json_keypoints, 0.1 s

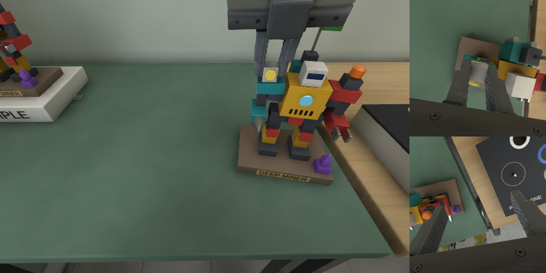R 404 -279 263, 22 7 -97, -5 -99 -9, 80. L 395 -44 176, 35 -9 -93, -5 -100 8, 19. Base. Head 8 45. Camera 121 11 298, 70 10 -70, 14 -99 0
{"right": {"points": [378.2, -287.5, 379.7, 406.9, -229.0, 267.1, 401.5, -328.6, 258.6]}, "left": {"points": [352.7, -32.4, 288.1, 394.1, -63.2, 178.0, 396.0, -24.1, 174.8]}, "base": [0.0, 0.0, 0.000], "head": [0.141, 0.781]}

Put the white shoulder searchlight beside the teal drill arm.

{"left": {"points": [352.7, -32.6, 288.3, 394.0, -63.2, 178.1, 395.9, -24.4, 175.0]}, "head": [0.141, 0.780]}
